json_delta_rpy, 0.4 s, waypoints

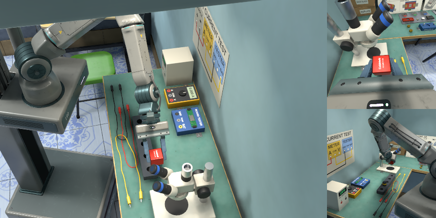R 549 -216 954, 27 -72 -64, -94 -35 0, 46. Camera 686 -938 2056, -10 65 -75, 99 16 1

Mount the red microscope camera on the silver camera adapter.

{"arm": {"position": {"x": 74.8, "y": -55.1, "z": 136.8}, "rotation": {"roll": 0.2, "pitch": -0.1, "yaw": 0.0}, "grip": 0.29}}
